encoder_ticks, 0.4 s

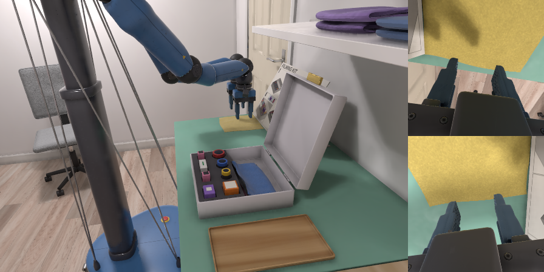R joints -37 36 52 0 -89 -53, 523 122 68, -1 0 -100, 100 0 -1, 50. L joints 7 15 85 0 -100 -97, 525 267 66, -1 0 -100, -100 0 1, 50. Torso joints 727. Base. Camera 226 -1000 517, 8 90 -43, 99 -12 -6
1625,2455,2643,2050,1041,1446,50,2122,2220,3015,2048,906,948,50,727,0,0,2048

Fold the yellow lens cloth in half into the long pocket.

1623,2468,2616,2051,1058,1448,50,2127,2224,3001,2047,916,943,50,727,0,0,2048
